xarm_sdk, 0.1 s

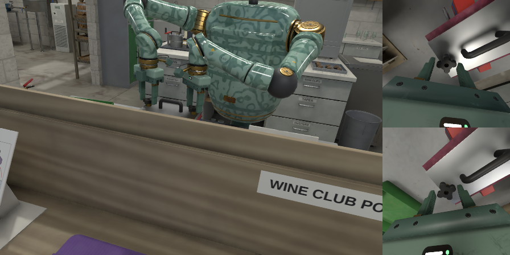R 467 -169 159, 0 0 -100, 5 100 0, 53. L 404 -3 160, 0 0 -100, -37 -93 0, 53. Base. Camera 1197 553 527, -74 -52 -42, -60 80 7
right.set_servo_cartesian([467.4, -169.4, 159.0, -179.8, 0.1, 177.4])
right.set_gripper_position(410)
left.set_servo_cartesian([403.6, -3.3, 159.9, 179.9, -0.2, -21.9])
left.set_gripper_position(411)
base.move(0.0, 0.0, 0.0)

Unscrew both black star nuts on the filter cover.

right.set_servo_cartesian([467.0, -169.3, 159.5, -179.8, 0.0, 157.9])
left.set_servo_cartesian([403.0, -4.2, 159.4, 179.9, -0.1, -41.4])
